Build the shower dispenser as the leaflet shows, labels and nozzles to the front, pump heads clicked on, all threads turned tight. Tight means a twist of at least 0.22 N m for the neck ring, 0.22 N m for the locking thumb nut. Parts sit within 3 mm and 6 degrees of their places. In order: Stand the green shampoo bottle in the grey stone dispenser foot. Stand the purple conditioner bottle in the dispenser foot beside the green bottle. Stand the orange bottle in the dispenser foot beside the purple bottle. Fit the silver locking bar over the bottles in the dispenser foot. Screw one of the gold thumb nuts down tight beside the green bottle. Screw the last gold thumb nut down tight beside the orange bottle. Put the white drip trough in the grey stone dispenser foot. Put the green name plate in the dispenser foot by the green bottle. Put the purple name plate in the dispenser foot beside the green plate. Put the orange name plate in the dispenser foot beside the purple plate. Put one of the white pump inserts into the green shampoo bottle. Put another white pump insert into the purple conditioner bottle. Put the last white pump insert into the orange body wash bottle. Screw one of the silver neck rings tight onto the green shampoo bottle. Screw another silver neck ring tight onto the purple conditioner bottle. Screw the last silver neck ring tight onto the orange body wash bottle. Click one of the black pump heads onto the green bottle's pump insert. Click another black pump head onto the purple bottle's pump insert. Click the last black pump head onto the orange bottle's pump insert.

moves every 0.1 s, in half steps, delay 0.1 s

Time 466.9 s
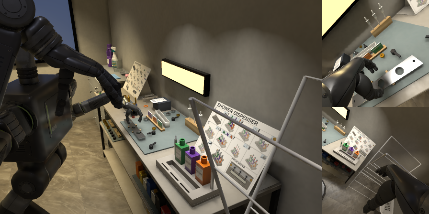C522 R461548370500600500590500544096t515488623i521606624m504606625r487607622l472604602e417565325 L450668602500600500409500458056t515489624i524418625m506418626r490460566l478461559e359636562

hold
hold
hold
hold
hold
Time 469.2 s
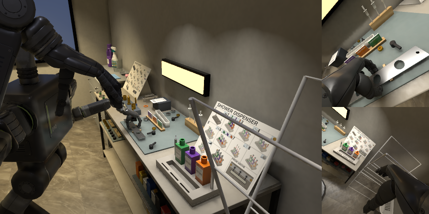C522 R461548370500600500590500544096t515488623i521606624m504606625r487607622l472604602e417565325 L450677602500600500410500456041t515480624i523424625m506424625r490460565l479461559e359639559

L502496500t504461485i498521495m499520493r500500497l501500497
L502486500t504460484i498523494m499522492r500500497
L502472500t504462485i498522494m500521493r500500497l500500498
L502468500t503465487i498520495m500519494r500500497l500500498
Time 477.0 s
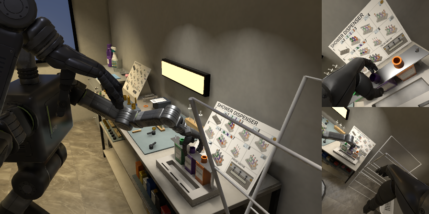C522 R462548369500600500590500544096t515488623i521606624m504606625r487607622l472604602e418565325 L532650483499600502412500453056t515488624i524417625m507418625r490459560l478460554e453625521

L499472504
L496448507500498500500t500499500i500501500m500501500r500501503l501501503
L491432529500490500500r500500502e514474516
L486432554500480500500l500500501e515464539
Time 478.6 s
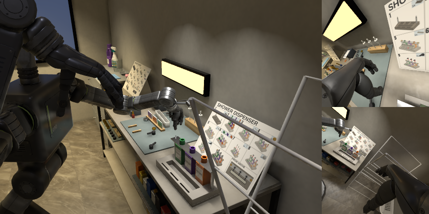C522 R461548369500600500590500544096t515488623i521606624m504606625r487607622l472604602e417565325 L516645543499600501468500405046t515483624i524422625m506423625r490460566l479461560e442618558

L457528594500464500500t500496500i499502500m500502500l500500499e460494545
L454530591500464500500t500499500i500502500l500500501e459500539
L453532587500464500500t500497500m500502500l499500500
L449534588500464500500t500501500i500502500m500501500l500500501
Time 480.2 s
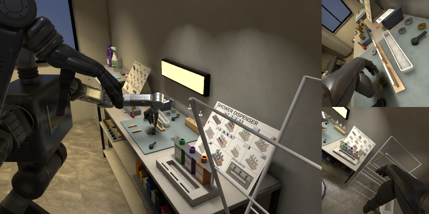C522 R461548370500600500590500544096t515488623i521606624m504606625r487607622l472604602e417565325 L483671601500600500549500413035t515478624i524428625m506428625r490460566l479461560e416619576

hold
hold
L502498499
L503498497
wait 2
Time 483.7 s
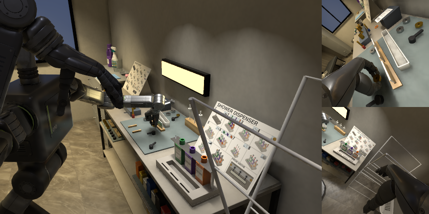C522 R461548370500600500590500544096t515488623i521606624m504606625r487607622l472604602e417565325 L486672596500600500547500412019t515470624i524436625m506436625r490459557l478459551e419621574

L552482416500514500500e545506470
L554480410502514500500
L552476408502514500500r500498499e552496466
L551472406500514500500e555470479
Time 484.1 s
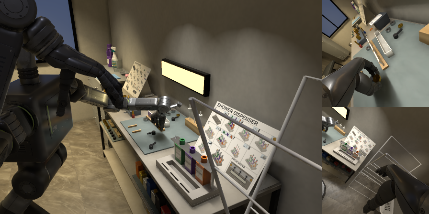C522 R461548369500600500590500544096t515488623i521606624m504606625r487607622l472604602e417565325 L497668578499600501538501407019t515470624i524436625m506436625r490458556l478459551e429622566

L549470405500514500500e559448486
L542466408500514500500e559440486
L539462405500514500500e561438480
L532458405500514500500e558436476
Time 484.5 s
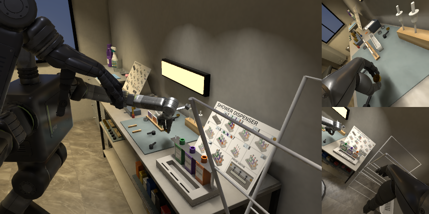C522 R461548369500600500590500544096t515488623i521606624m504606625r487607622l472604602e417565325 L507661557500600502528502404019t515470624i524436625m506436625r490457556l478459551e442610563

L528454406500514500500e557434471
L521448408500512500500e552430468
L517444409500512502500e549430463
L513438408500512502500e543428459
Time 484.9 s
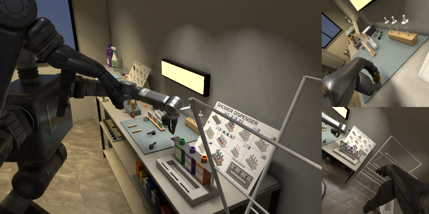C522 R462548369500600500590500544096t515488623i521606624m504606625r487607622l472604602e417565325 L512651537500600503519503402019t515470624i524436625m506436625r490457556l478459551e454595556

L508440411500512502500e540432455
L508440411500512500500e536434449
L507450417500510500500e530442448
L505482441500508500500e521462458
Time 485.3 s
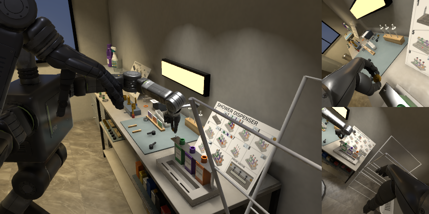C522 R462548369500600500590500544096t515488623i521606624m504606625r487607622l472604602e417565325 L514639518500600504510504401019t515470624i524436625m506436625r490457556l478459551e461582545

L502516469e514486470
L501520490e506498485
hold
hold
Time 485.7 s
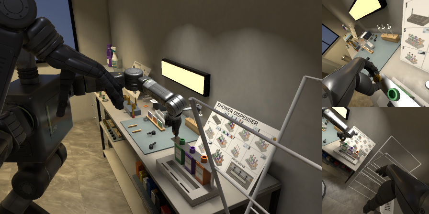C522 R462548369500600500590500544096t515488623i521606624m504606625r487607622l472604602e417565325 L515642514499600504509504400019t515470624i524436625m506436625r490457556l478459551e463580541

hold
hold
L498498501
L495498503
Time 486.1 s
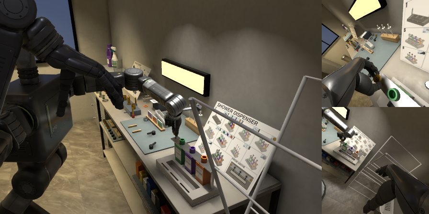C522 R462548369500600500590500544096t515488623i521606624m504606625r487607622l472604602e417565325 L515642514499600504509504400019t515470624i524436625m506436625r490457556l478459551e463580541

L495498505
hold
hold
hold
L497498503496500499500
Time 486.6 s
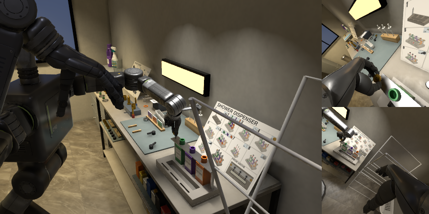C522 R462548369500600500590500544096t515488623i521606624m504606625r487607622l472604602e417565325 L514642514499600504509504400019t515470624i524436625m506436625r490457556l478459551e463580542

L497500503494500499500e495490511
L497504505494500499500e499486506
L499508506e497488505
L497510503e500490498
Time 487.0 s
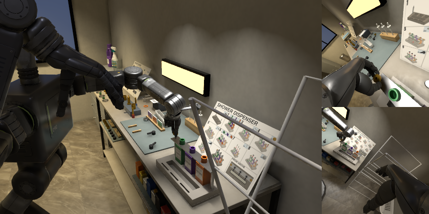C522 R462548369500600500590500544096t515488623i521606624m504606625r487607622l472604602e417565325 L514643515500600500508500400019t515470624i524436625m506436625r490457556l478459551e462578543

L498512501e501494496
L498512501e501496496
L498514501498500500500t502481494e500498498
Le500498500
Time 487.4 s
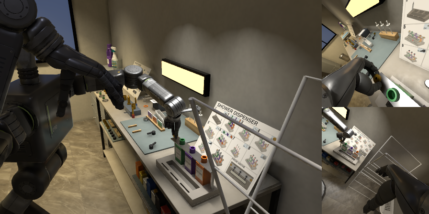C522 R462548369500600500590500544096t515488623i521606624m504606625r487607622l472604602e417565325 L514646514500600500509500400019t515470624i524436625m506436625r490457556l478459551e463577542

hold
hold
hold
L497500503500524500500
L497500503500552500500
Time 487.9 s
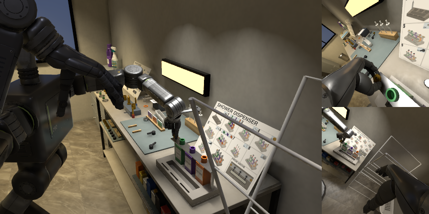C522 R462548369500600500590500544096t515488623i521606624m504606625r487607622l472604602e418565325 L515646514500600500507500400019t515470624i524436625m506436625r490457556l478459551e462576543

L497500503500580500500e475476549
L497500503500598500500
L497500503500608500500
L497500503498610500500e447486577
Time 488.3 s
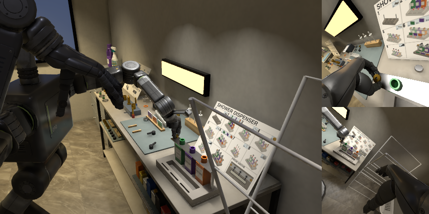C522 R461548369500600500590500544096t515488623i521606624m504606625r487607622l472604602e417565325 L514646515500600500448500414019t516470624i523436625m506436625r490457556l478459551e455572556

L498500501498610500500
L498500501499610498500e436492574
L498500501499610498500
L496500501500606500500t499481494i499511497m500507498e451488545
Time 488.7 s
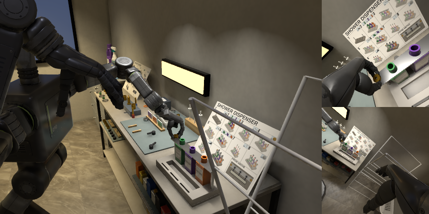C522 R461548369500600500590500544096t515488623i521606624m504606625r487607622l472604602e417565325 L514646515500600499402500478018t516469624i523436625m506436625r490457556l478459551e443570571

Re502502500 L498500501500588500500
Re504504501 L498500501498570500500e482484512
L498500501498558500500t501484495m500509497
L498500501498556500500
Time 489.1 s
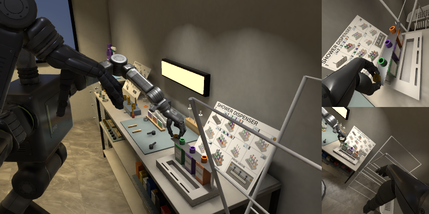C522 R461548369500600500590500544096t515488623i521606624m504606625r487607622l472604602e418565325 L514646515499600500407500537018t514468624i524436625m506435625r490457556l478459551e439567574

L498500501500556500500t502486495i498509497e497524505
R498498501 L498500501500554500500m499508497e498552508
L498500501500556502500e501562504
L498500501500562502500e507564496
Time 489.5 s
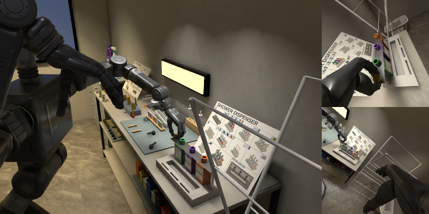C522 R462548369500600500590500544096t515488623i521606624m504606625r487607622l472604602e418565325 L514646515500600500429500571018t515469624i524436625m506435625r490457556l478459551e438576575

L498500501500574500500t501483494i499510497m500508497e519568482
L498500501498588500500t501481494i499511497m500509497
L498500501498600501500
L498500500500606500500t502481494
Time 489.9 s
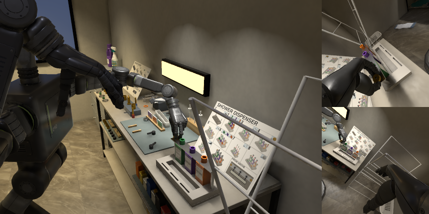C522 R462548369500600500590500544096t515488623i521606624m504606625r487607622l472604602e418565325 L514646515500600500479500598018t514469624i524436625m505435625r490457556l478459551e445587568

L498500500502610500500t502482494
L496500499502608500500t502484495i498508497m500507497e574494395
L496498499502582500500t501493498i499503499m500503499
L496496501502548500500t500499500i500499500m500499500
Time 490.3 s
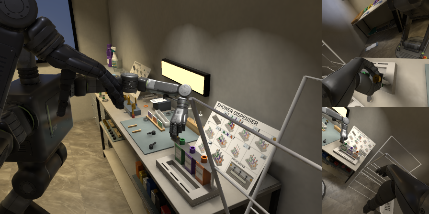C522 R462548369500600500590500544096t515488623i521606624m504606625r487607622l472604602e418565325 L515646515499600499553501585018t514470624i524438625m505436625r490457556l478459551e459587549

L498496501502520500500t500499500i501498501m500498501
L498498501t500500499i501497500m500497500
L498498501502502499500t500500499i500497500m500497500
Lt500501499i500496500m500496500
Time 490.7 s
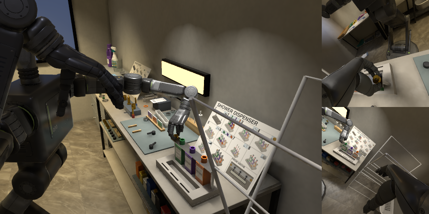C522 R461548369500600500590500544096t515488623i521606624m504606625r487607622l472604602e418565325 L514646515499600500565501576024t514473624i524435625m505434625r490457556l478459551e460587546

Lt500501500
hold
L500498502
L500498502500490500500
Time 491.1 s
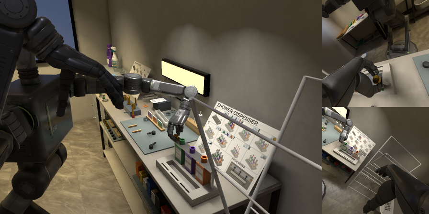C522 R462548369500600500590500544096t515488623i521606624m504606625r487607622l472604602e418565325 L514646515499600500565500576029t514475624i524432625m505431625r490457556l478459551e460587546

L500498502500468500500i500499500r500501502l501502502
L497498503500440498500t501501500r500502506l500502505e467496566
L497498503500414498500m501500500r500501504l500502505
L497498503499396498500i499499500r500503504
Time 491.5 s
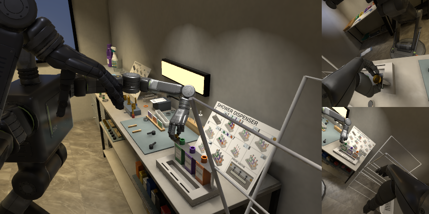C522 R462548369500600500590500544096t515488623i521606624m504606625r487607622l472604602e418565325 L515646515499600501539499592029t514475624i524431625m505431625r490459560l478461554e453587558

L497498503499390498500r500502504l501500502e428484589
L498494501499394498500l501500502
L498494500499406498500e448466551
L498496500499422498500r500500502l500500502
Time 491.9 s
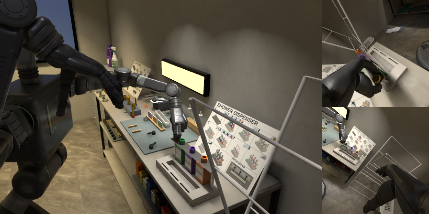C522 R461548370500600500590500544096t515488623i521606624m504606625r487607622l472604602e418565325 L514646515499600501464499593030t515476624i523430625m506431625r490461564l479461558e440582573

L498498500499428498500r500499502e476462521
L496500499498434500500
L498496500498438500500
L498496500500438500500e503472497
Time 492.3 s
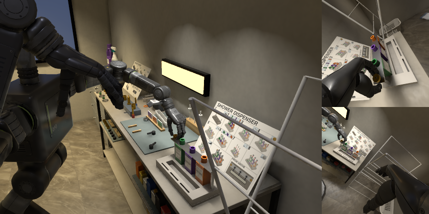C522 R461548369500600500590500544096t515488623i521606624m504606625r487607622l472604602e418565325 L514646515500600501422499563030t515476624i523430625m506431625r490460566l478461559e437575576

L498498500500434500500
L500498498500430500500
L502498500498426500500
L502496500500414498500e535504470
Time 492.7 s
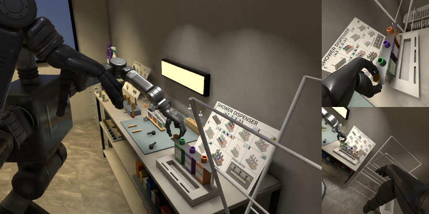C522 R461548369500600500590500544096t515488623i521606624m504606625r487607622l472604602e418565325 L514646515499600500402499519030t515476624i523430625m506430625r490460566l478461559e439574574

L500498500500400500500
L500496498500392500500e561504439
L500500500500390500500
L500498498502388500500e564508419
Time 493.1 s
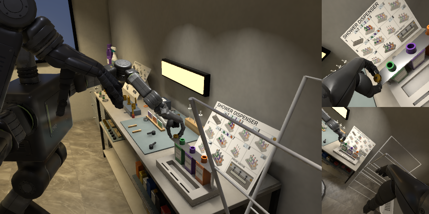C522 R461548369500600500590500544096t515488623i521606624m504606625r487607622l472604602e418566325 L514646515500600499414500449030t515476624i523430625m506430625r490460566l478461559e450575563

L500498500501388502500t500501501
L498500500501412502500t500497501i500505500m500505500
L496500499500446502500t500496500
L496500501500474500500t500494500i500505500m500505500
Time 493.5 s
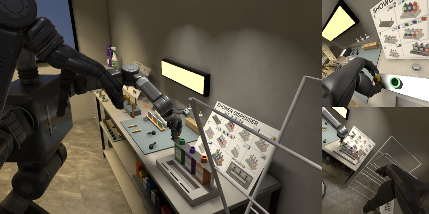C522 R462548369500600500590500544096t515488623i521606624m504606625r487607622l472604602e418565325 L515646514500600500467500405027t515475625i523433625m506433625r490460566l478461559e459578550

L497498503500490500500t500498500i500501500m500501500
Lt501490497i499504498m500504498r500500499l501500499
Lt502480493i499509497m499509496r500500497l501500497
L498500501500516500500t503475490i499513496m499511495
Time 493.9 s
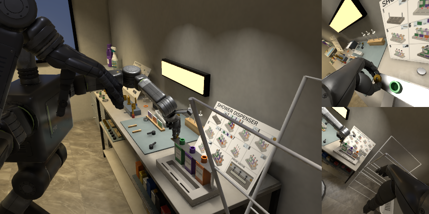C522 R462548369500600500590500544096t515488623i521606624m504606625r487607622l472604602e418565325 L514646515500600500474500403020t515470624i523435625m506436625r490460565l479461559e459579549

L498498501500540500500t503475490i498514496m499511495r500500497l501500497e485486527
L499498504500568500500m500511495r500500497
L499498504500592500500t502475490i498516495m500512495r500500497l500500498e459480562
L497498503500608500500t502476491i498515496m500511496r500500497l500500498
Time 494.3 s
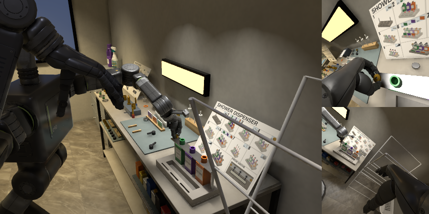C522 R462548369500600500590500544096t515488623i521606624m504606625r487607622l472604602e418565325 L514646515500600500441500419017t516468623i523435625m506437624r490460561l479461555e454576558

L498498501500610500500t501477491i498514496m500510496r500500497l500499498
L498498501498610500500t501479492i498513496m500509496r500499497l500499498e434492572
L498498501498606500500t501481493i498512496m500508497l500499498
L498498501500596500500t500484495i498510497m500507498e455486540
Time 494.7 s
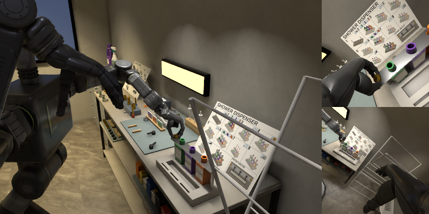C522 R461548369500600500590500544096t515488623i521606624m504606625r487607622l472604602e418566326 L514646515500600500401500485017t516468624i524435625m506437624r490460558l479460552e441574572

L498498501500580500500t500485496m500506498r499499499l500499499
L498500501498568500500t500486496e487484509
L496500501498562501500t500487496i499509497r500499499l500499499
L498498501498560501500t500488496r500498499
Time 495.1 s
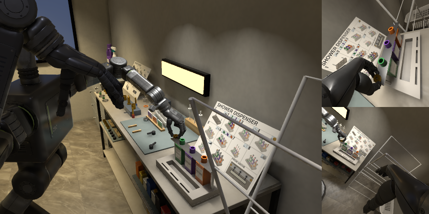C522 R462548369500600500590500544096t515488623i521606624m504606625r487607622l472604602e418566325 L514646515500600501409500541018t515469624i523435625m505437625r490459557l478459551e438571575

L498500501500558500500
L498498501500558500500t501486495i499510497e499544504
L498498501500560500500t501483495i498511497m501508497e504562499
L498498501498572500500t501482494e514570487
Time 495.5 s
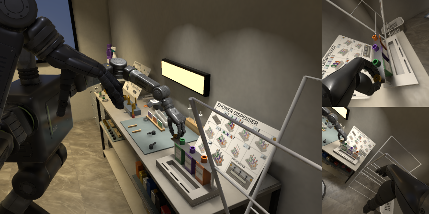C522 R462548369500600500590500544096t515488623i521606624m504606625r487607622l472604602e418566325 L514646515500600501434500575018t515469624i524435625m505437625r490457556l478458551e438579576

L498498501500584500500e528562470
L496500501500594500500
L496500499500604500500
L496498499500612500500t502484495
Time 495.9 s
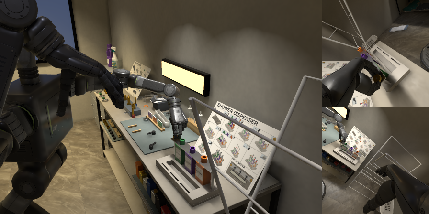C522 R462548369500600500590500544096t515488623i521606624m504606625r487607622l472604602e418565325 L515646515500600500491500600018t514468624i523435625m507436625r490457556l478458551e447589566

L496498501502612500500e576498397
L496498501502592500500t501491498i500505499m500504499
L496498501502558500500t500499500i500499500m500499500
L495498503502528500500t500500499i500498500
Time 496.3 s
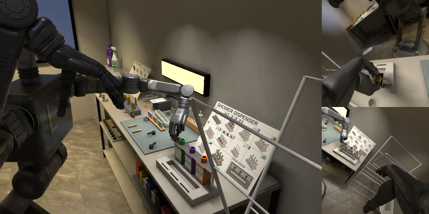C522 R462548369500600500590500544096t515488623i521606624m504606625r487607622l472604602e418565325 L515646515500600499559501581019t514470624i524436625m507437625r490457556l478458551e459589548

Lt500500499i500497500m500497500
Lt500500499i500497500m500497500
Lt500501500i500497500m500497500
Lt501502500m500497500
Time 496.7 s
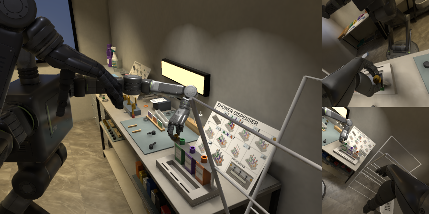C522 R461548369500600500590500544096t515488623i521606624m504606625r487607622l472604602e417565325 L514646515500600499565501576026t513473624i523432625m507433625r490457556l478458551e460589547

hold
L500498502500496498500r500501501l500501501
L500498502500478498500t501501500m500499500r500500503
L498498501500454500500r500501504l500501504
L497500503500426500500t501501501i500499500r500503504e456498575
